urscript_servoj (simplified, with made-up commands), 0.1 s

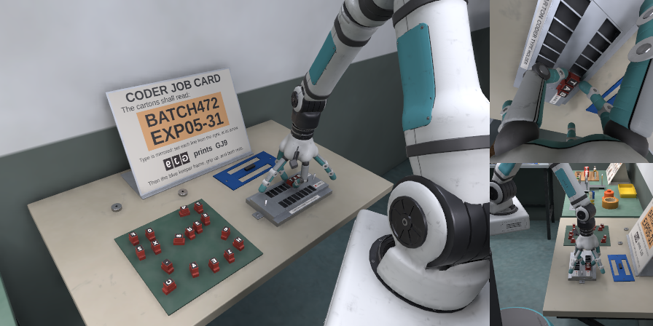R joints 51 29 117 1 31 -8, 360 -367 37, 4 -3 -100, 71 -70 5, 92, tips 0 -22 146, 112 -36 129, 13 18 148, -69 95 129, -112 -36 129. Torso joints 701. Camera 174 427 604, 33 -77 -55, -90 -43 6
servoj([0.8930, 0.5063, 2.0493, 0.0258, 0.5394, -0.1345])
rq_move(107)
set_thumb([0.000, -0.022, 0.146])
set_index([0.112, -0.036, 0.129])
set_middle([0.013, 0.018, 0.148])
set_ring([-0.069, 0.095, 0.129])
set_little([-0.112, -0.036, 0.129])
set_torso([0.701])

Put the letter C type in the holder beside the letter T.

servoj([0.8813, 0.4583, 2.0672, 0.0216, 0.5699, -0.1015])
set_middle([0.013, 0.017, 0.148])
